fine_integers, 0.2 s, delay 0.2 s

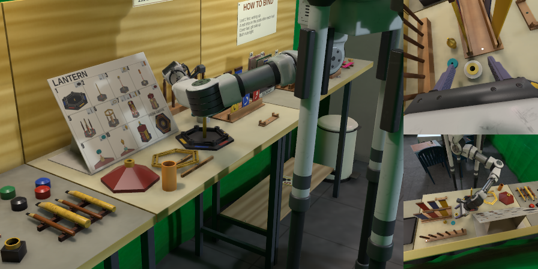R 711 92 61, 24 -67 -70, -94 -34 -1, 76. Base. Camera -784 1062 677, 78 -50 -38, -54 -84 0
71103,9216,6099,20872,-14733,8745,7577,0,0,0

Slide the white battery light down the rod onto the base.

71119,9134,2552,20875,-14746,8743,7577,1,0,0
